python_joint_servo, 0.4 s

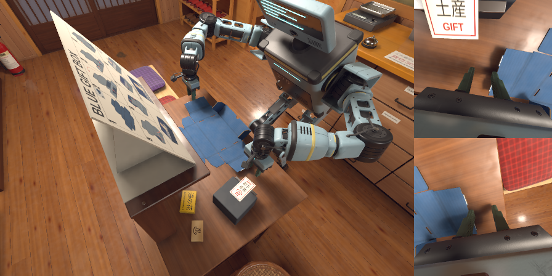R joints 140 46 -107 95 -81 83 -131, 563 -274 33, 0 -1 -100, -3 -100 1, 39. L joints 138 44 -105 92 98 -84 46, 576 264 34, 0 2 -100, -1 -100 -2, 38. Torso joints 266. Base. Camera 961 512 784, -33 -52 -79, -84 54 -1
right.servo_j([2.446, 0.805, -1.875, 1.656, -1.413, 1.452, -2.294])
right.gripper.move(0.039)
left.servo_j([2.410, 0.760, -1.830, 1.598, 1.712, -1.475, 0.797])
left.gripper.move(0.038)
torso.move(0.266)
base.move(0.000, 0.000, 0.000)

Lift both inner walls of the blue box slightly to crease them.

right.servo_j([2.481, 0.767, -1.849, 1.646, -1.368, 1.488, -2.272])
right.gripper.move(0.040)
left.servo_j([2.443, 0.724, -1.803, 1.587, 1.752, -1.512, 0.818])
left.gripper.move(0.040)
